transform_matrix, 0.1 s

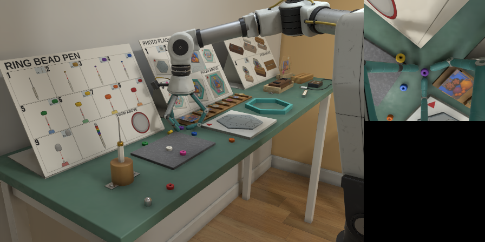R 626 -97 -21, 0 0 -100, 26 -97 0, 29, tips 0 -21 167, 19 11 167, -18 11 167. Camera -145 643 410, 68 -65 -34, -70 -72 0
matrix: 0.966 0.260 0.000 0.626 0.260 -0.966 0.004 -0.097 0.001 -0.004 -1.000 -0.021; gripper: 0.029; thumb: 0.000 -0.021 0.167; index: 0.019 0.011 0.167; middle: -0.018 0.011 0.167

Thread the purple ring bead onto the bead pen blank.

matrix: 0.966 0.260 0.000 0.626 0.260 -0.966 0.003 -0.097 0.001 -0.003 -1.000 -0.024; index: 0.018 0.011 0.167; middle: -0.017 0.010 0.167
